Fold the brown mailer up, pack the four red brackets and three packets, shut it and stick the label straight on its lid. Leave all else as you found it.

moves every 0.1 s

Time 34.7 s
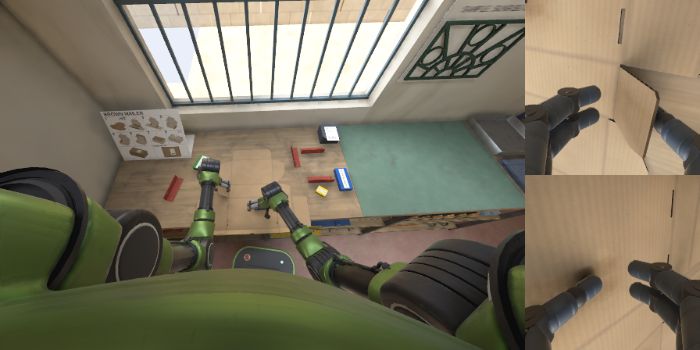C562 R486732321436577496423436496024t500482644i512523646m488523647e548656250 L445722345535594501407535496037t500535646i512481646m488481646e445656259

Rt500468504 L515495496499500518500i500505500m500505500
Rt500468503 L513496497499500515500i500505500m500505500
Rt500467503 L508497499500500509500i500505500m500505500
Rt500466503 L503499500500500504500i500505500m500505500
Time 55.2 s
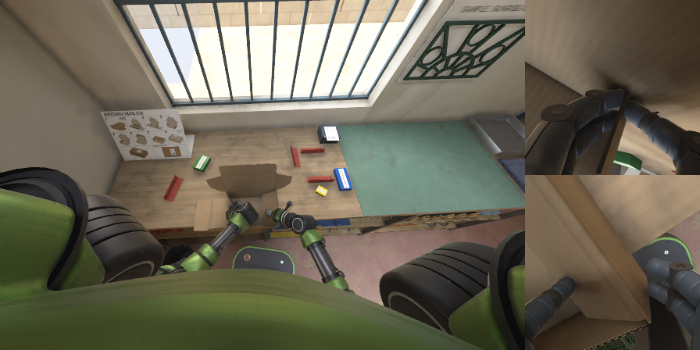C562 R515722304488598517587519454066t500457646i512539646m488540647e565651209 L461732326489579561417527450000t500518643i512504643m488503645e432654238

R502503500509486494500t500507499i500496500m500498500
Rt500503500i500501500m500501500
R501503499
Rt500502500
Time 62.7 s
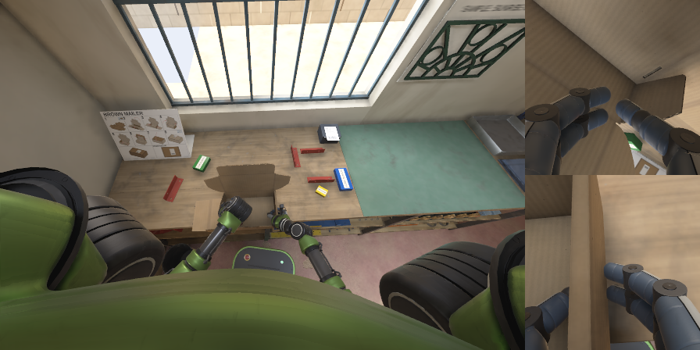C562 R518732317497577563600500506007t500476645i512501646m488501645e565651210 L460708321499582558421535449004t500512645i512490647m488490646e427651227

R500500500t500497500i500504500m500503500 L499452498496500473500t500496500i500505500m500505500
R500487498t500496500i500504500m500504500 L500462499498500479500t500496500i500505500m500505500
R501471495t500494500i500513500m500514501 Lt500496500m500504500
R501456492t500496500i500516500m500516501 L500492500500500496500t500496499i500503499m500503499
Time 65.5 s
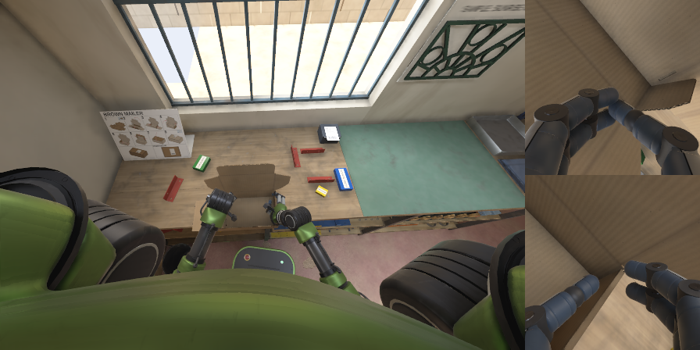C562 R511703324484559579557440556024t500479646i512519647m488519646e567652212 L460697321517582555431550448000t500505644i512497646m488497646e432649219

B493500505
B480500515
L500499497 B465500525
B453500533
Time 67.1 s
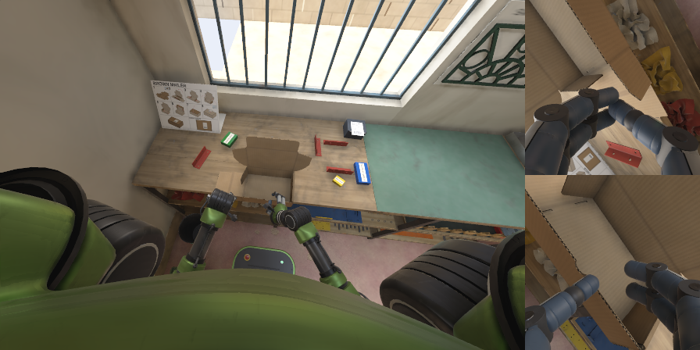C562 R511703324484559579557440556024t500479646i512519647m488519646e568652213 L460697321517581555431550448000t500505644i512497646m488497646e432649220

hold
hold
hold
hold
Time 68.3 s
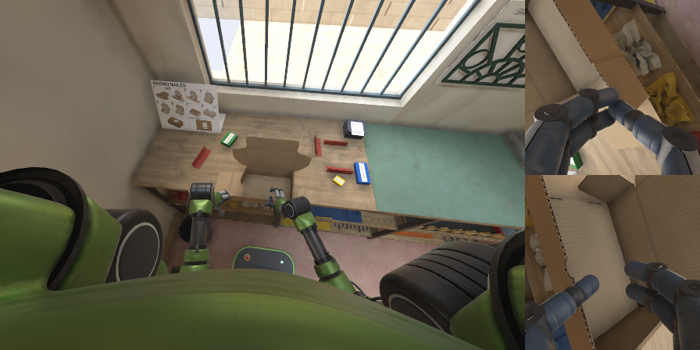C562 R510705330472561574525430567024t500479646i512519647m488519646e561654220 L452708326544580541435560452000t500505644i512497646m488497646e447653226

R501504520501474484500 L480519492501507487500
R502504520500474484500
R502503520498474484500
R502504520497474484500
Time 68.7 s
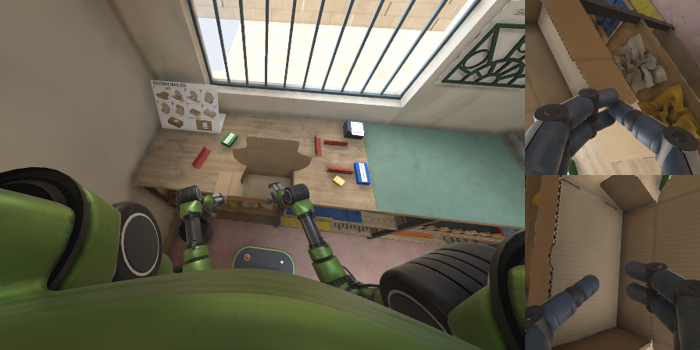C562 R511707337462566564490428568024t500479646i512519647m488519646e557656232 L448713324555574539440567457000t500505644i512497646m488497646e452653228

R502504521496474485500
R503504521495475485500
R503503521495475485500
R503502520494474485500
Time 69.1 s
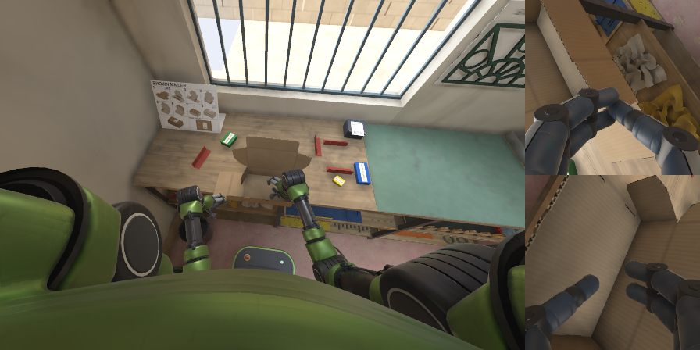C562 R511709343457575550461435565024t500479646i512519647m488519646e552656246 L448713324555574539440567457000t500505644i512497646m488497646e452653228

R502502519493474486500
R502501518493474486500
R502501516493474486500
R502501513493476487500
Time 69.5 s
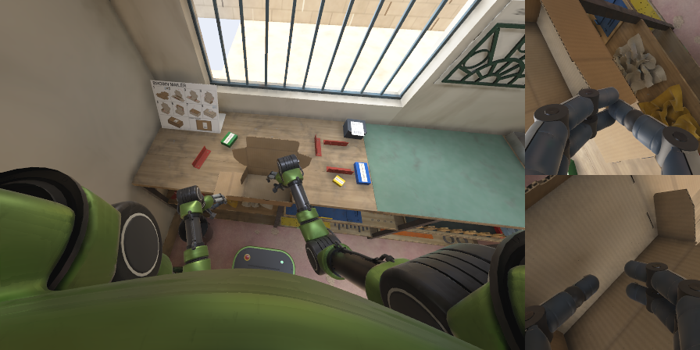C562 R512710350459587528429450550024t500479646i512519647m488519646e548654261 L448713324555574539440567457000t500505644i512497646m488497646e452653227

R501500508495484491500
hold
hold
hold
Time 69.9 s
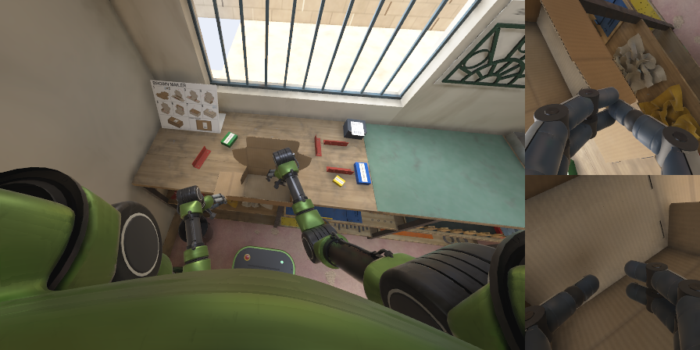C562 R512710352462591518419458541024t500479646i512519647m488519646e545652267 L448713324555574539440567457000t500505644i512497646m488497646e452653227

hold
R500500499500500500500
hold
R500503500
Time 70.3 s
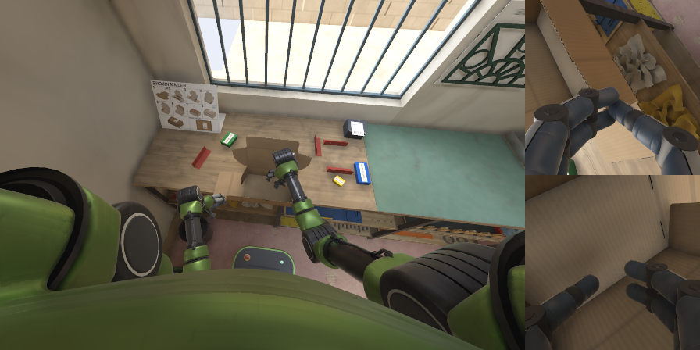C562 R512710352462591518419458541024t500479646i512519647m488519646e545652267 L448713324555574539440567457000t500505644i512497646m488497646e452653227

R499517500
R497532499
R496543499
R496545499
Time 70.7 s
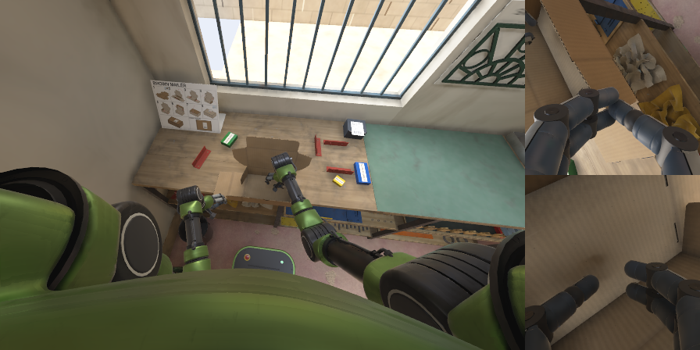C562 R511721352462591518419458541024t500479646i512519647m488519646e545651268 L448713324555574539440567457000t500505644i512497646m488497646e452653228

R497541499
R498535499
R499528499
R500521499
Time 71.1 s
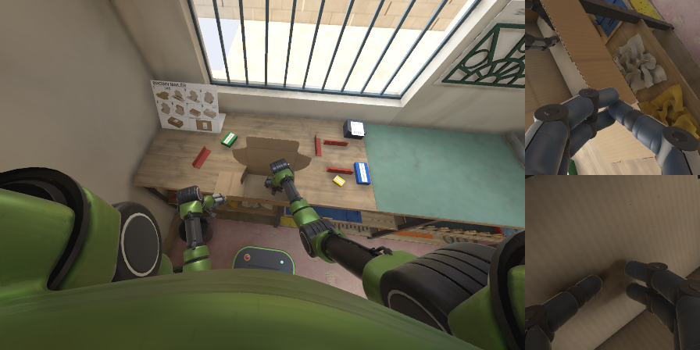C562 R510732353462591518419458541019t500484644i512519647m488519646e543650271 L448713324555574539440567457000t500505644i512497646m488497646e452653228

R500515498
Rt500493503
Rt500489505
Rt500486506
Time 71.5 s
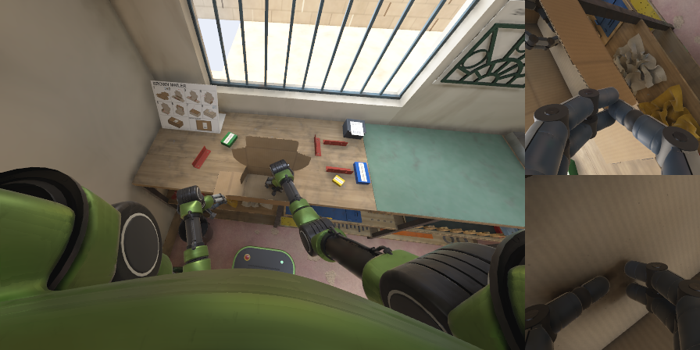C562 R511734354463591519419459541014t500489641i512519647m488519646e543650273 L448713325555574539440567457000t500505644i512497646m488497646e451653229

Rt500483506
Rt500481507
Rt500480507 L501506501
Rt500478507 L502516503
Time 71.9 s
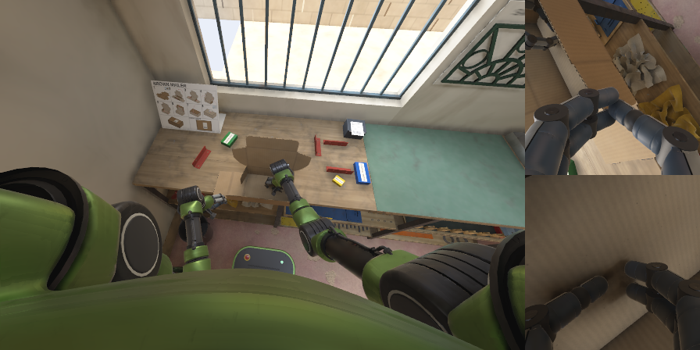C562 R511733354463591519419459541016t500487642i512519647m488519646e543650273 L448714325555574539440567457000t500505644i512497646m488497646e452653229

Rt500477507 L506524508499501500500
Rt500475507 L510528515499503500500
Rt500474507 L511522524499508501500
Rt500473507 L510512535499512502500
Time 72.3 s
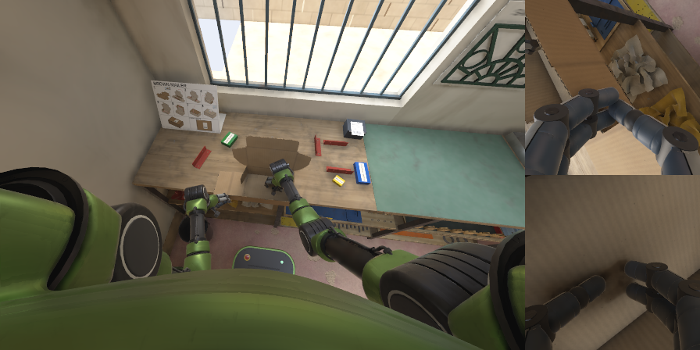C562 R511733354463591519419459541018t500485643i512519647m488519646e543650273 L451722330557575535437567460000t500505644i512497646m488497646e449654234

Rt500473507 L512503541499516503500
Rt500473506 L518500543499519503500
Rt500473506 L526499538498523504500t500499500
Rt500472506 L534497531498527505500
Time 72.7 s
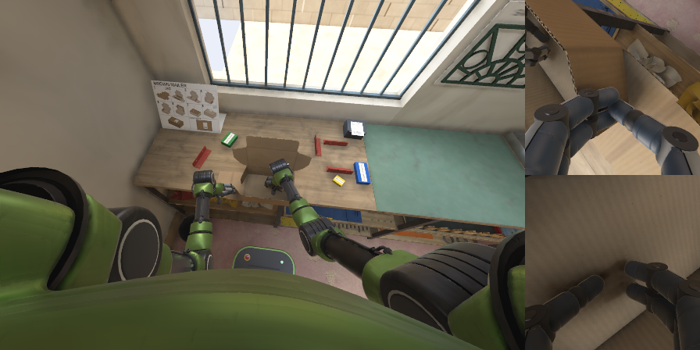C562 R511732354463591519419459541019t500484644i512519647m488519646e543650273 L458723343560577520427563475000t500505644i512497646m488497646e445656250

L540496522498529507500i500501499
Rt500471505 L543495513499531508500
Rt500471505 L543496503500531508500
Rt500470505 L543496494500530508500i500501500
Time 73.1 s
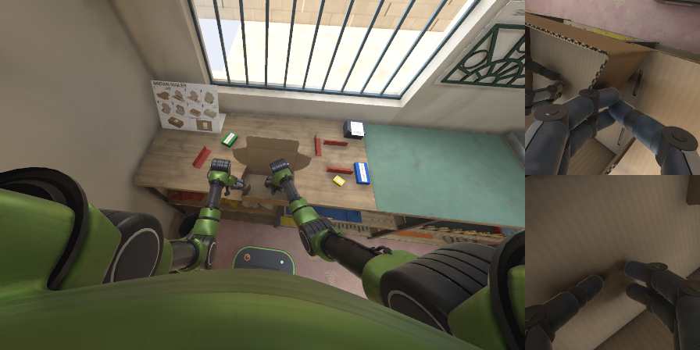C562 R510732354463591519419459541020t500483644i512519647m488519646e543650273 L470721347557582500418557499000t500505644i512498646m488497646e446656262

L539497484500527507500
Rt500470505 L534495477501524505500
Rt500469505 L523487480501516503500
L511475490
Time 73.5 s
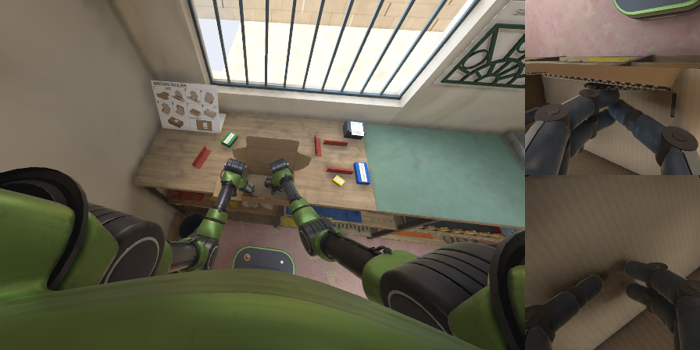C562 R510732354463591519419459541020t500483644i512519647m488519646e543650273 L482719340549586485417551524000t500505644i512498646m488497646e447656261

L495471510499500498500
Rt500468504 L481477529498497496500
L468488545498495494500
Rt500467504 L460498554498495493500
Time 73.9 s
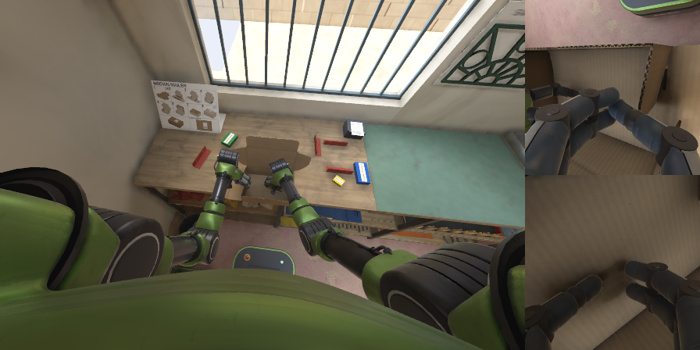C562 R510732354463591519419458541021t500482644i512519647m488519646e543650273 L477711347552584485419554523000t500505644i512497646m488497646e447656267

L455503558498495493500i500501499
L453505559498495493500
L461513549499496495500m500501499
Rt500468504 L475524533500497496500
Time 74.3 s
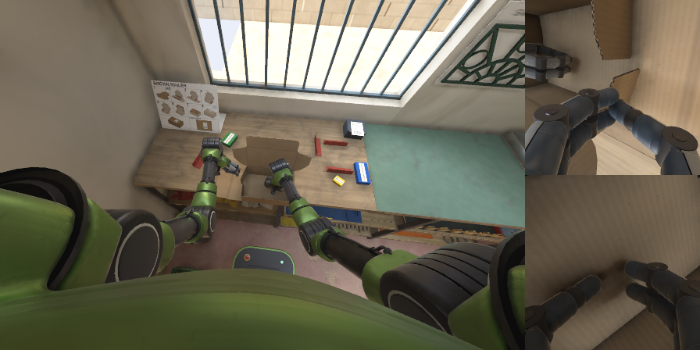C562 R510732354463591519419459541022t500481644i512519647m488519646e543650273 L461714367560578486423562516000t500505644i512497646m488497646e444651285

L494530513500496499500
L511528496500492501500i500501500
L524520485500486504500
L534510479501481505500
